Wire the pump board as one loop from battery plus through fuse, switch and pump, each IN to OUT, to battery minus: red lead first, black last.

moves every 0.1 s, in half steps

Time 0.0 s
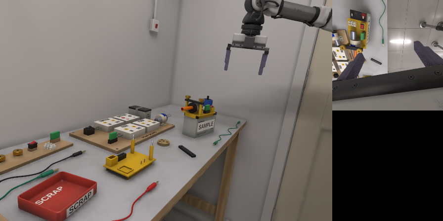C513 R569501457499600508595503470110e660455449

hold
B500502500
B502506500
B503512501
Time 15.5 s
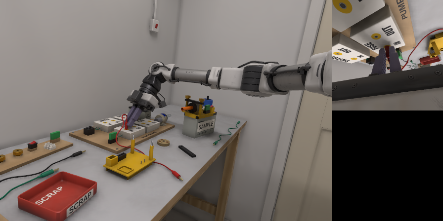C513 R469558441459582459570499429009e567505413

hold
hold
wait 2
R500502500
hold
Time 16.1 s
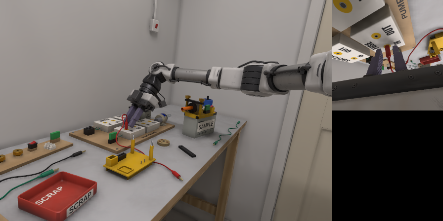C513 R469558441459582459570499429023e567505413

hold
hold
R503492503
R508482507500498500504
R515466516
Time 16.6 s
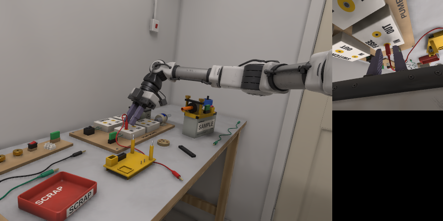C513 R470556442460582459571499430023e567504413

R520456520503492499512
R518446520507480494500
R512442513512466490500
R505440508518454487500
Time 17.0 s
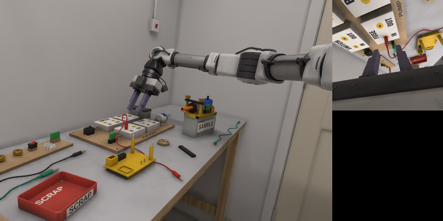C513 R473546446468585458580500440035e562497413

R504440506521446489500
R506438502523442490500
R507438498525440490500
R508438495526442493500
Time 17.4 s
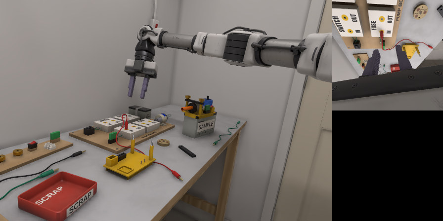C513 R475531446493594466598500482035e550485410

R510440491525442497500
R515442484526442499500
R517446479525442501500
R520452471524442505500
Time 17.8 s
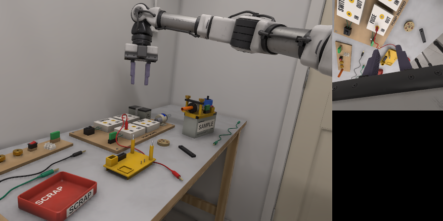C513 R478519442504599484597500524035e554475410

R522458465522440509500
R526468461522440510500
R526476454521442512500
R527488450520442516500e584498510
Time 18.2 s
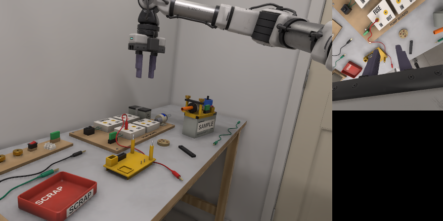C513 R483513434499600502578500562035e569469412

R526496448519442518500
R526506448516442519500
R527514446512442519500
R525518445509442523500
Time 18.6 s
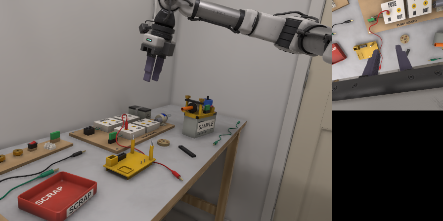C513 R488514424484598509550500586035e586472413

R524524447508442524500
R522530448506442524500
R522534448503440525500
R521536450501440526500
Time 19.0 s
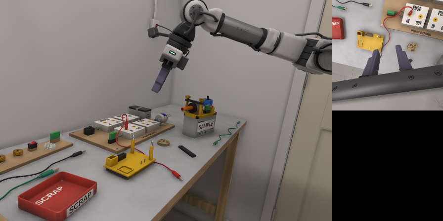C513 R493521412462592502504500600035e602484412

R523538451498442527500
R520542452495442526500
R520544452493440525500
R520546454491440522500e526598471
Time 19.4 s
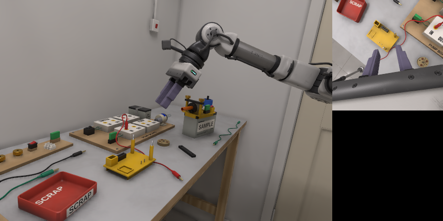C513 R498529402449583479463500593035e614504407

R523548457488442521500
R522550459486442520500
R521552461484440520500
R522552464482440519500
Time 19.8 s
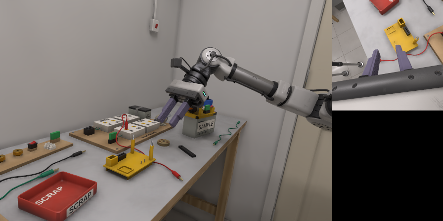C513 R502539395451574454432501573035e615521401

R524554466479440516500
R525554469478440513500
R524554471479442511500
R523554474479448509500
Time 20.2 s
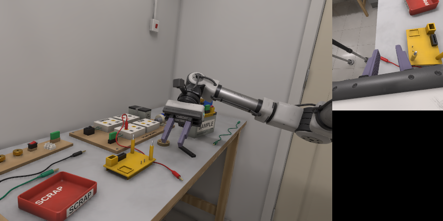C513 R507551387473558423406501534035e608531399

R520556476483456506500
R517554479488472504500
R513548482495486502500
R511536487
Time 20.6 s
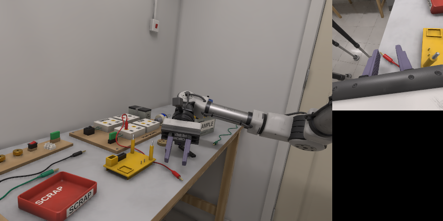C513 R511562383486551415401500516035e602537398

R507524492500498500500
R501512496
hold
hold
hold
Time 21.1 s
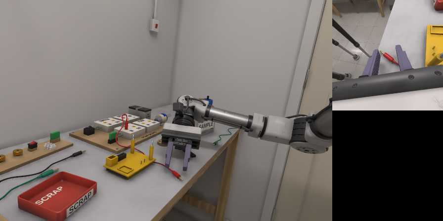C513 R511564382486551415401500516035e603538397

R500502500
R500506500501500498500
R500508500
R500508500
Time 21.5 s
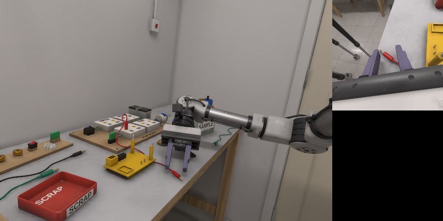C513 R511565382487551415401500516035e603538397

R500508500502500501500
R499508502
R497508501
R498510499
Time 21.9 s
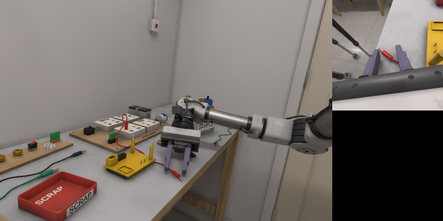C513 R511567382487552416401500516035e602539397

R500510500500498500500
R502510501
R500510500
R500512500
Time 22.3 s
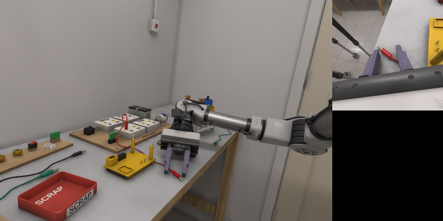C513 R511569382487552416401500515036e602539396

R500500500
hold
hold
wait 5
R500500500500500500465
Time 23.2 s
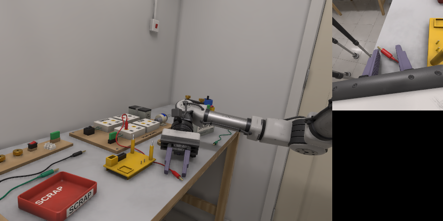C513 R511569382487552416401500515035e602539396

hold
hold
hold
hold
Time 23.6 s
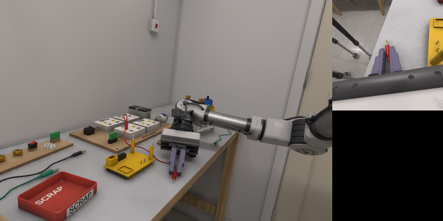C513 R511569382487552416401500515010e602539396

hold
R500498500
R500488500
R500472500
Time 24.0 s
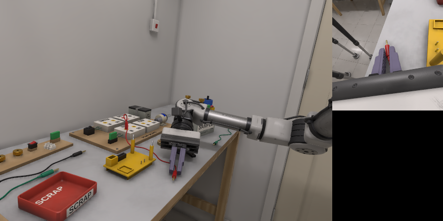C513 R511567382487552416401500515009e602539396

R500450500
R498440499
R499456497
hold
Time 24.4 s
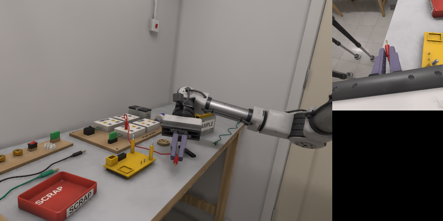C513 R511558382487552416401500515009e602535399

hold
hold
hold
R499494502503510499500
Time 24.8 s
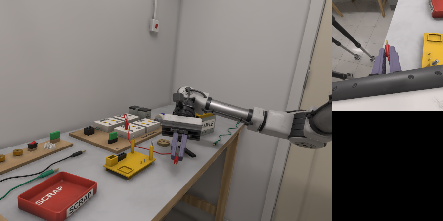C513 R511558382487552416401500515009e602535399

R498486506508520497500
R498472512512536496500
R495462519517550496500
R492458527518558492500
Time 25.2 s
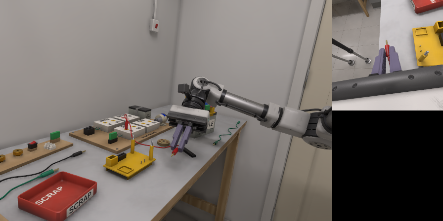C513 R510553385470559425408501538009e611534396

R487458534519560490500
R485462539518562487500
R483466545516564487500
R482470549513564483500
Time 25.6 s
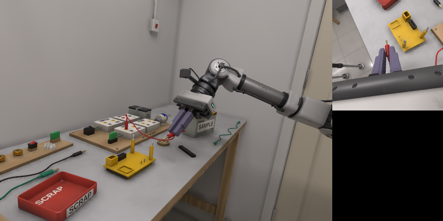C513 R507544394446572457438501578009e621527395

R480474552511564483500
R481478555510562480500
R481480555508562479500e489444528
R481482555506562479500e477444532
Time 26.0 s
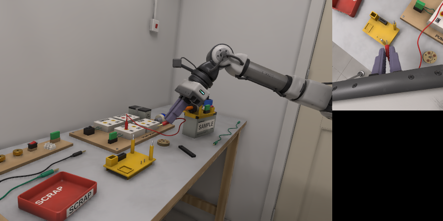C513 R503539405445582487478501598009e622515399

R481486557504564478500
R481488557501564479500
R481490555498564478500
R482490553495564479500
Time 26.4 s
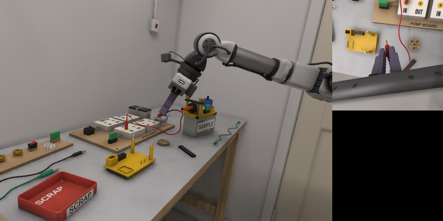C513 R499536417458590509524501597009e614503407

R483492551493564478500
R481494550493564480500
R482496549490564481500
R482496549487562482500
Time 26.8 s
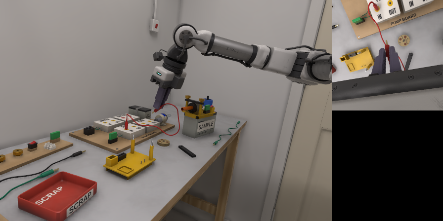C513 R495535426475595517560501580009e599493413

R480498546484562485500
R479498545483564487500
R477500545483564489500
R477500545482562491500e432498504
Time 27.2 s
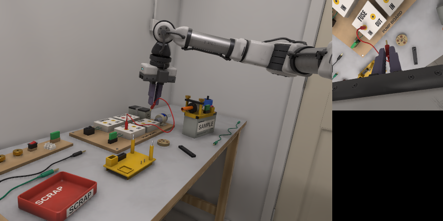C513 R490535437494599511592501540009e584489415

R475500542481562493500e433504502
R474502541481562495500
R472502541480562497500
R472504541480562501500
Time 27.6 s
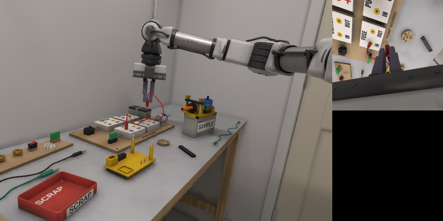C513 R485535444499600499600501501009e570489415

R471504542481562504500
R469504542481562506500
R467504543480562507500
R467506543483564511500
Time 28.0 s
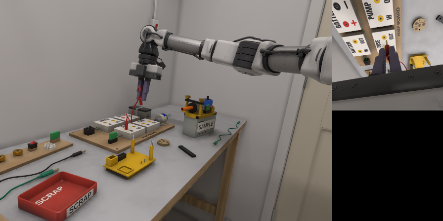C513 R478536454491598484588500452009e559490413

R466508545484564513500
R464508544485562516500
R464508544487562517500
R463508546488562519500
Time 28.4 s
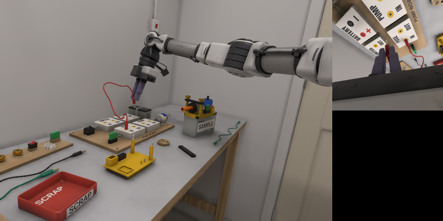C513 R472538462475595482562501421009e552492411

R464508549490562520500
R464510550492562521500
R464512549494562521500
R469518542497554518500
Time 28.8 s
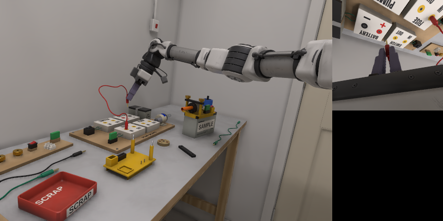C513 R464540472455589491521501402009e552495411

R476526534499542515500
R486538520498526510500
R494544511
R499540504
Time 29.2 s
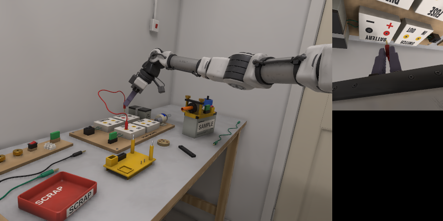C513 R461549477448585500500500400009e554500411

R498526499502502501500
R501514498
R500504500500500500500
hold
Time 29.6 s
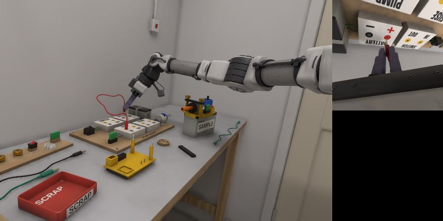C513 R461551477448585501499501400009e554502410

hold
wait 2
R501502498
R499504497
R499506497
